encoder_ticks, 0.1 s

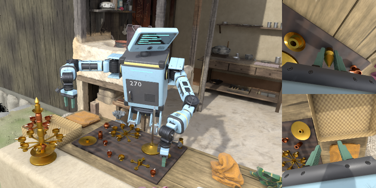R joints 104 76 -88 106 89 -89 -138, 429 -440 237, 0 0 -100, -20 -98 0, 50. L joints 83 29 -79 56 72 -76 -61, 593 282 37, 0 0 -100, 100 4 0, 26. Torso joints 469. Base. Camera 1765 412 900, -91 -23 -34, -26 96 5
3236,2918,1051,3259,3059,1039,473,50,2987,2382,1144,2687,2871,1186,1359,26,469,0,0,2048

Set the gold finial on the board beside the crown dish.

3235,2918,1051,3259,3059,1039,473,50,2984,2379,1144,2681,2870,1191,1356,0,469,0,0,2048
